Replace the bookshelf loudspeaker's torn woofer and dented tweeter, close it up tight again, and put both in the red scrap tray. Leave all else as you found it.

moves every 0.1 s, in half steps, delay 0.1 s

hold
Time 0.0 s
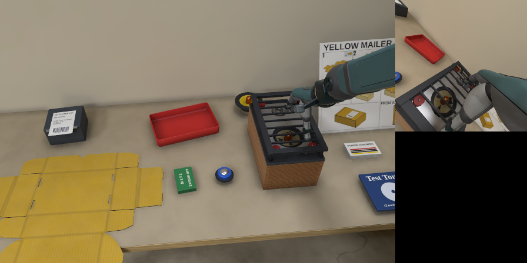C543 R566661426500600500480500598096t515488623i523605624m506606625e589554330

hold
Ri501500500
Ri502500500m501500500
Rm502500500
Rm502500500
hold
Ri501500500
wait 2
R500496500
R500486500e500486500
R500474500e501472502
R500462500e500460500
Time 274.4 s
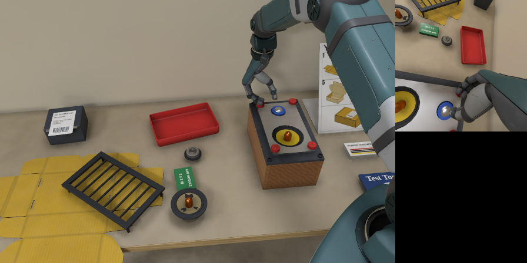C543 R550670462554580473429560536034t515521625i524570625m506570625e560566394

R495510495498624500500i501508501
R495510497498622500500m500507503
R494510499498624500500i501509502m500508503
R494510500498624500500
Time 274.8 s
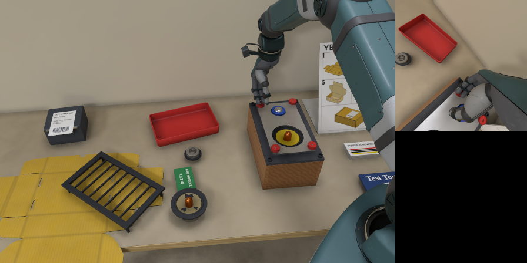C543 R547669460506580441492560580034t515521625i524571625m506571625e563564394

R494512500498624500500i501509501
R495512503498624500500m500508502
R495512505498622500500m500509502
R497512505498624500500i501510501
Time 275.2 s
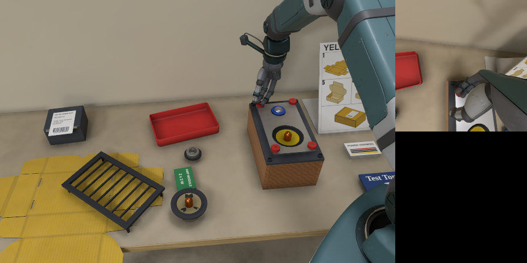C543 R544669461457580459557560556035t515521625i524571625m506571625e564560392

R497512505498624500500
R499512506498624500500i501510501
R500512506498624500500m500510502
R500512506498624500500i502511501
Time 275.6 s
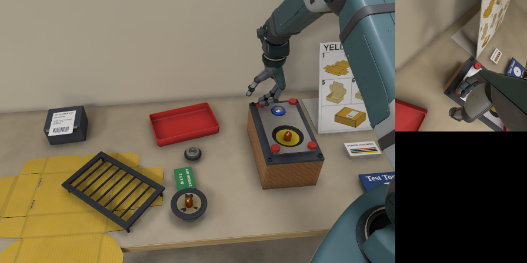C543 R543669465440580508579560491035t515521625i523571625m506571625e563557390

R502512507498624500500m501510502
R505512505500614500500
R504500501500574500500
R502490499
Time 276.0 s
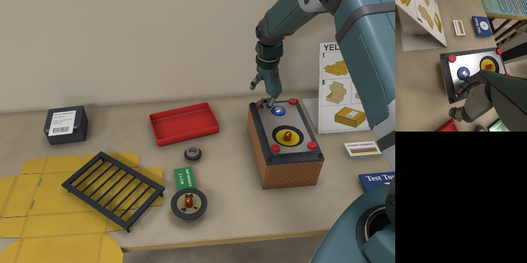C543 R545669467467580550544560434036t515521625i524572625m506573625e561556389

R503490497
R500494498500502500500i501503500m500502500
R500498500i500499500m500494499
Ri499493499m500492498
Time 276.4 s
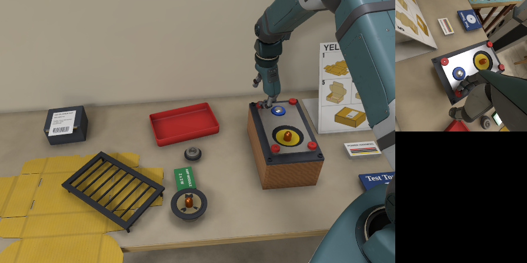C543 R546667467473580554535560428045t515521625i525581626m507581627e561555389

R500500500500492500500i499492499
R499500498500450500500i499494499
R497500497500406500500
R497500495500386500500
